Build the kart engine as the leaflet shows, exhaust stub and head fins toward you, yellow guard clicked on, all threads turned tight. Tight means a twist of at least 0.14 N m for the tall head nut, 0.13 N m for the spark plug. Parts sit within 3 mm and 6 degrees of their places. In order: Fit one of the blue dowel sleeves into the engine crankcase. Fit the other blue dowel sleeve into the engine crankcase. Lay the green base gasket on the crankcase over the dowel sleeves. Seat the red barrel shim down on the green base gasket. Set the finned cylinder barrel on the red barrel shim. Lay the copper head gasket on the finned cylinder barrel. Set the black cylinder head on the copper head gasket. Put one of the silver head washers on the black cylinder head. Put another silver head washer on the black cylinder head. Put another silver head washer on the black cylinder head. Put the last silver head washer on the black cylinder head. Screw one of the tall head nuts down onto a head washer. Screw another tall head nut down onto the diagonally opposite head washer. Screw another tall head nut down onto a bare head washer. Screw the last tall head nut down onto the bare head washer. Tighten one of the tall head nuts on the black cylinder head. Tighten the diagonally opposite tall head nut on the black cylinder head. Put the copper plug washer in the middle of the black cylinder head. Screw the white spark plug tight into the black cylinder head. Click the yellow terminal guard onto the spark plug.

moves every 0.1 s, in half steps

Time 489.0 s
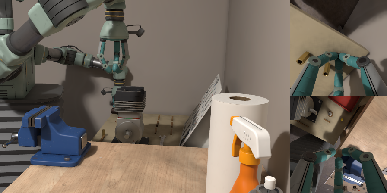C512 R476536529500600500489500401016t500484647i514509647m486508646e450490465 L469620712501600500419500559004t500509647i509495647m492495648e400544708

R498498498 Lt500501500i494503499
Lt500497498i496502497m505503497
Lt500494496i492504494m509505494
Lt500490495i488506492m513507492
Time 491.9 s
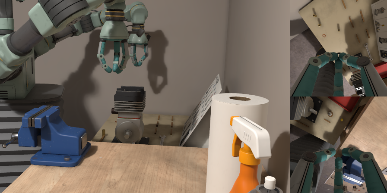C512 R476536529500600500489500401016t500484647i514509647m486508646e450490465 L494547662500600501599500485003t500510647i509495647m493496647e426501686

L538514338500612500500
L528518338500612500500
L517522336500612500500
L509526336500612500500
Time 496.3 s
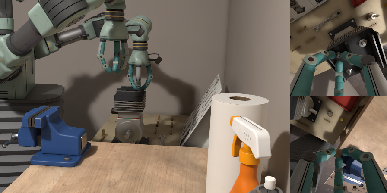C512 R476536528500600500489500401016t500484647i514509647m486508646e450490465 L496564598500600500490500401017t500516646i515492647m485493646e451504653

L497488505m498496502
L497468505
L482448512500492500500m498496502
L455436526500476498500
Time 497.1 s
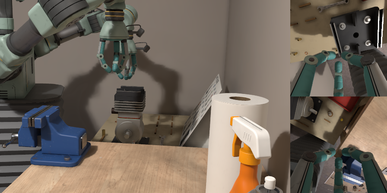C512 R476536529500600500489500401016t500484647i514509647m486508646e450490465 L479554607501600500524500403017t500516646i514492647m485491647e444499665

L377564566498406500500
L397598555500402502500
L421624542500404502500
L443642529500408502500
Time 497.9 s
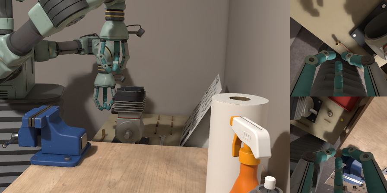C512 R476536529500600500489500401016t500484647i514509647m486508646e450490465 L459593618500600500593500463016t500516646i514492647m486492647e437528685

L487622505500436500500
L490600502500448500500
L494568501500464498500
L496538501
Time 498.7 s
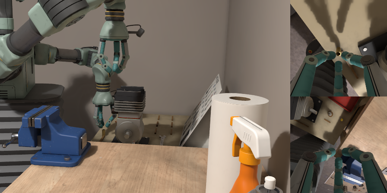C512 R476536529500600500489500401016t500484647i514509647m486508646e450490465 L458610619500600500600500492016t500516646i514492647m486492647e436543685

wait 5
L500498498
hold
hold
hold
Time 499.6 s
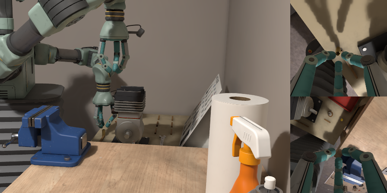C512 R476536529500600500489500401016t500484647i514509647m486508646e450490465 L458610619500600500600500492016t500516646i514492647m486492647e436543685

hold
L498510500500502500500t500505500i504497500m496498500
L498520502500504500500
L497530503i504498500m496498500
L498530502t500502500
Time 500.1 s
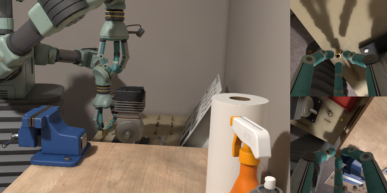C512 R476536529500600500489500401016t500484647i514509647m486508646e450490465 L458613619500600500600500491025t500520646i518490647m482490647e436545685

L498526500
L498520500
L498512498
hold
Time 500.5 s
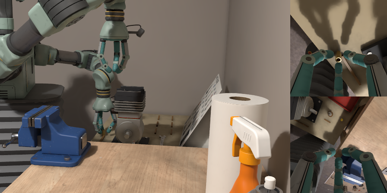C512 R476536529500600500489500401016t500484647i514509647m486508646e450490465 L458616619500600500600500490026t500521646i518490647m482489647e436547685

hold
hold
Lt500496500i496502500m503502500
L498498500t500490500m504503500
Lt500496500i496503500m504503500
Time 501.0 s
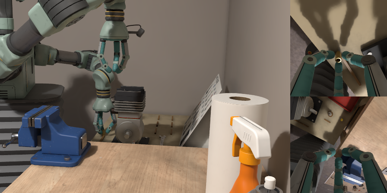C512 R476536529500600500489500401016t500484647i514509647m486508646e450490465 L458616619500600500600500490018t500515647i515491647m484491647e436548685

Lt500495500i495503500m504502500
Li495503500m505502500
Lt500497499i496502498m504502498
Lt500490495i488507493m512507493
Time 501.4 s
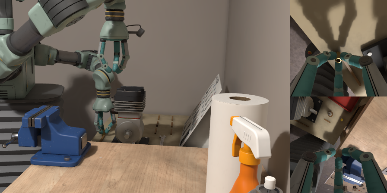C512 R476536529500600500489500401016t500484647i514509647m486508646e450490465 L458617619500600500600500490010t500513646i512494646m488493646e436548685

Lt500488493i485508490m515509490
Lt500489494m514508492
Lt500488494i485509491m515508491
Lt500487494i484510490m516509490
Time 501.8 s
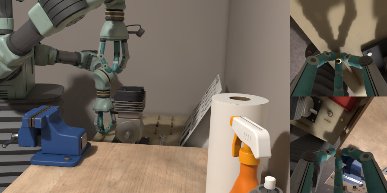C512 R476536529500600500489500401016t500484647i514509647m486508646e450490465 L458617619500600500600500490008t500511645i510494646m489494645e436548685

Lt500487493i484510489m517510489
Li483510489
hold
Lt500488493i484510490m516509490
L498486500
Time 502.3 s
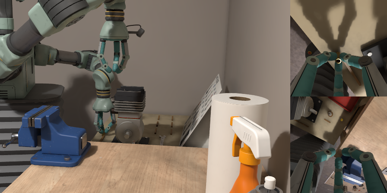C512 R476536529500600500489500401016t500484647i514509647m486508646e450490465 L458617619500600500600500490008t500511645i510494646m489494645e436548685

L498466500
L498434500500492500500
L498402500500476500500
L498374500500458500500
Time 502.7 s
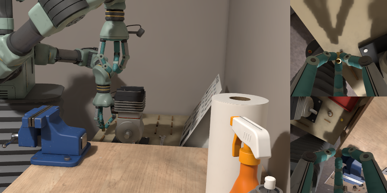C512 R476536529500600500489500401016t500484647i514509647m486508646e450490465 L458609619500600500600500494008t500511645i511494646m490494645e436543685

L498352500500438500500t500487493i483510489m517510489
L498342500500424500500t500486492i482511488
L498336498500416500500t500485492i481511487m519511488
L498334498500414500500t500484491i479513486m520512486
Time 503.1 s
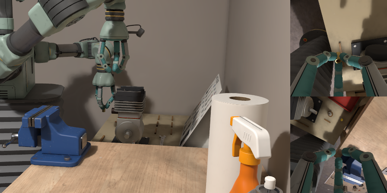C512 R476536529500600500489500401016t500484647i514509647m486508646e450490465 L458586619501600500595499530008t500511645i510494645m490494645e436531686

L499334496500412500500
L508336488500406500500
L521342475500400500500
L543358454500392500500i480512486m519512487
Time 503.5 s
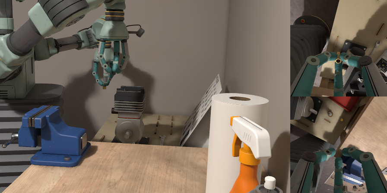C512 R476536529500600500489500401016t500484647i514509647m486508646e450490465 L459561618501600500570499572007t500511645i510494646m490494645e438518682

L566384428498388500500
L586416407498390500500
L600448394500396500500t500485492i481511487m519511488
L607476388500402500500
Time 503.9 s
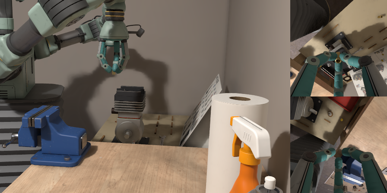C512 R476536529500600500489500401016t500484647i514509647m486508646e450490465 L471545605500600500518500598007t500511645i510494646m489494645e446508667

L610498386500404498500
L603520391500404498500
L593544402500402498500i482511488m518510489
L572560425500412498500
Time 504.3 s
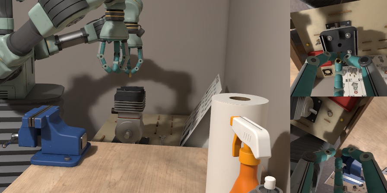C512 R476536528500600500489500401016t500484647i514509647m486508646e450490465 L488547588499600500467500594007t500511646i510494646m490494646e455509646

L545566453500428498500
L524554478499452496500t500487492i483510489m517510489
Li484510489
L500514500500488498500m516510489
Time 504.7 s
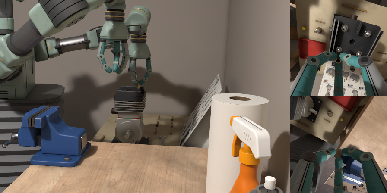C512 R476536529500600500489500401016t500484647i514509647m486508646e450490465 L494556582500600500438500579008t500511645i510494646m489494646e459516639

Li483511489m517510489
Lt500485492i482511488m518511488
Lt500484491i481512487m519511487
hold
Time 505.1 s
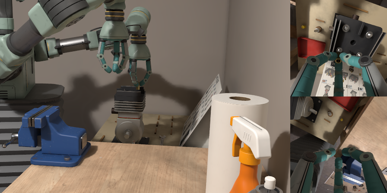C512 R476536528500600500489500401016t500484647i514509647m486508646e450490465 L494557582500600500437500577007t500511645i510494646m490494645e459517639

hold
Li481511487
L497498505
hold
hold
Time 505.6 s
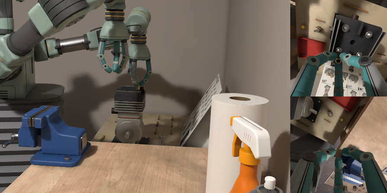C512 R476536529500600500489500401016t500484647i514509647m486508646e450490465 L494557582500600500437500578007t500511645i510494646m490494645e459517639

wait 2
L496506501
L494516501
L495522503
L497520503
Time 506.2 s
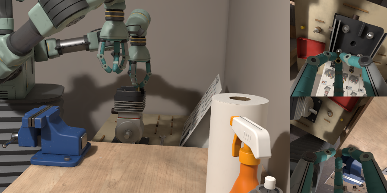C512 R476536528500600500489500401016t500484647i514509647m486508646e450490465 L494559582500600500437500578007t500511645i510494646m490494645e459519640

L497512503
hold
L496502501
hold
hold
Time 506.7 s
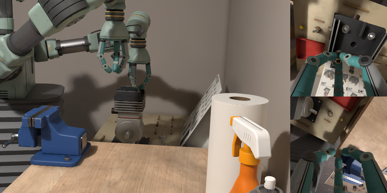C512 R476536529500600500489500401016t500484647i514509647m486508646e450490465 L494560582500600500437500578007t500511645i510494645m489494645e459520640

L496502501500516500500
L496502501500536500500
L496502501500576500500
L496502501500610500500e498492502
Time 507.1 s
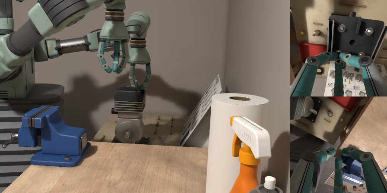C512 R476536529500600500489500401016t500484647i514509647m486508646e450490465 L494560582500600500455500589007t500511645i510494645m489494645e459519641

L496502501500638500500
L496502501500650502500
L496502501500654502500
L496502501502656502500
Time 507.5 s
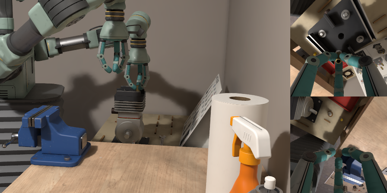C512 R476536529500600500489500401016t500484647i514509647m486508646e450490465 L494560582500600500531500595007t500511645i510494645m489495645e458516641

L496502501500656500500i482512487m520510487
L496502501500656500500
L496502501500656500500
L494502501502656502500
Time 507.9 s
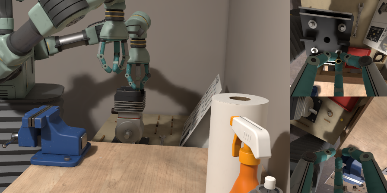C512 R476536529500600500489500401016t500484647i514509647m486508646e450490465 L494560582500600500591500542007t500511645i510495645m490494645e457511642

L494502501502656502500
L494502501502656502500e497486495
L494502501500656502500
L494502501500656502500
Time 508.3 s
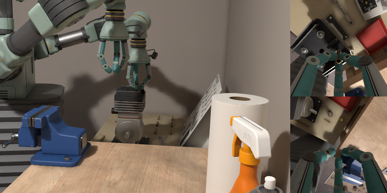C512 R476536528500600500489500401016t500484647i514509647m486508646e450490465 L494560582500600500592500462007t500511645i510495645m490494645e456507641

L494502501500656502500
L494502501500656500500t500483490i481512487
L494502501500656500500
L495502503500654500500
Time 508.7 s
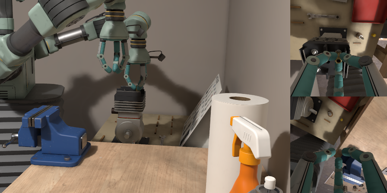C512 R476536528500600500489500401016t500484647i514509647m486508646e450490465 L494560582501600500535499406007t500511645i511495645m490494645e455504641

L495502503502654502500
L495502503502656502500
L495502503502656502500
L495502503500656502500e499496496
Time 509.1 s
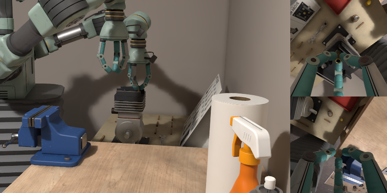C512 R476536528500600500489500401016t500484647i514509647m486508646e450490465 L494560582500600500455500411007t500511645i511495646m490494645e454501641

L497502503500656502500
L497502503500656502500t500483490i480513486m520512487
L497502503502656500500
L497500503500648500500
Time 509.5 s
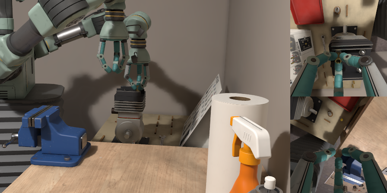C512 R476536529500600500489500401016t500484647i514509647m486508646e450490465 L494560582500600500404500473007t500511645i510494645m490494645e454500640

L497500503500610500500m520512486
hold
hold
L497500503500510500500
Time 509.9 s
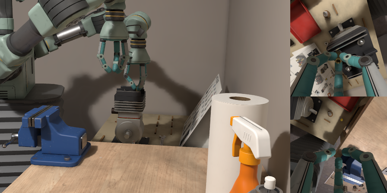C512 R476536528500600500489500401016t500484647i514509647m486508646e450490465 L494560582500600500400500509007t500511645i510494646m490494645e453499640

hold
hold
hold
L496500501500496500500t500491496i490507494m511506494
L496498501500490500500t500499500i499500500m501500500
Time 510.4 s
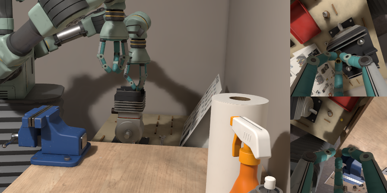C512 R476536528500600500489500401016t500484647i514509647m486508646e450490465 L494560582500600500401500510008t500511645i511494646m490494645e453499640

L496496501500478500500t500501500i501499500m499499500
L498494500500460500500t500503500i502499500m498499500
L498494500500428500500t500504499i503499499m497499499
L498496500500396500500
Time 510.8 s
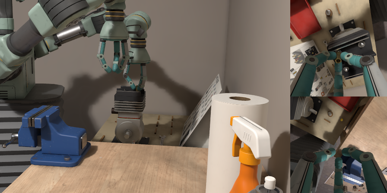C512 R476536529500600500489500401016t500484647i514509647m486508646e450490465 L494560582500600500400500492014t500514646i513493646m487492646e453499640

L497496503500372500500e506516501
L497498503500360498500
L498498502500356498500t500501501i501499501m499500501
L498498502498354498500t500502501i501499501m499499501
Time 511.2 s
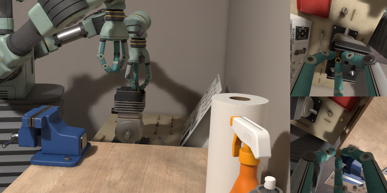C512 R476536529500600500489500401016t500484647i514509647m486508646e450490465 L494560582500600500429500430017t500516645i515492645m485492645e454500640

L497498503498354498500t500502501i501499501m499499501
L497496503498354498500t500502501m499499501
L496496501500354500500
L496496501500354500500i501499500
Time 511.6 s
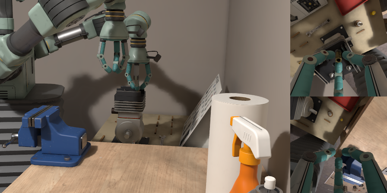C512 R476536529500600500489500401016t500484647i514509647m486508646e450490465 L494560582500600500499500400021t500518646i516491646m484491647e454502641

L498498500500354500500e508522498
L498498500500354498500
L497498503498354498500
L497498503498354498500
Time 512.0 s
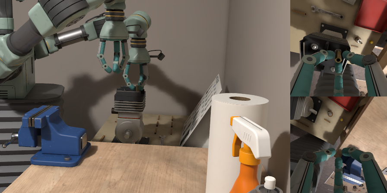C512 R476536528500600500489500401016t500484647i514509647m486508646e450490465 L494560582500600500570500428022t500518647i516491646m484490647e455505641

L497498503498354498500
L496498501500354500500
L498498500500354500500
L498498500500354500500
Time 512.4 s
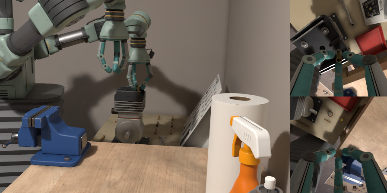C512 R476536529500600500489500401016t500484647i514509647m486508646e450490465 L494560582500600500600500498022t500518647i516491646m484490647e456507641

L498498500498354500500e509530496
L497498503498354498500
L497496503498356498500
L497498503500356500500
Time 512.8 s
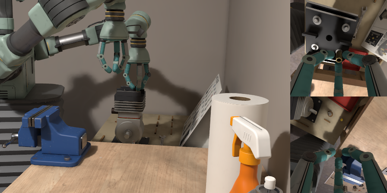C512 R476536528500600500489500401016t500484647i514509647m486508646e450490465 L494560582500600500572500569022t500518647i516491646m484490647e457512642

L496496501500356500500
L498498500500354500500
L498498500500354498500
L498498502498360498500e509534494
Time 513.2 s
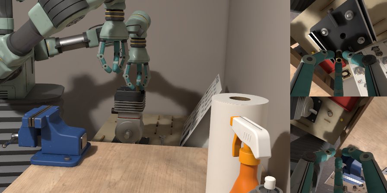C512 R476536528500600500489500401016t500484647i514509647m486508646e450490465 L494560582500600500503500600022t500518647i516491646m484490647e458515641

L496498501498398500500
L496498501498440500500
hold
hold
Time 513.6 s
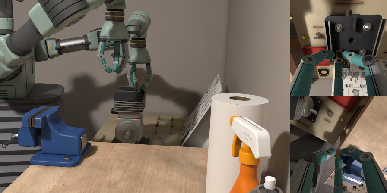C512 R476536529500600500489500401016t500484647i514509647m486508646e450490465 L494560582500600500460500592022t500518647i516491646m484490647e459518641

hold
hold
L497496503500504500500t500495500i496502500m505503500
L497496503500508500500
L497496503500522500500t500495500i496502500m505503500
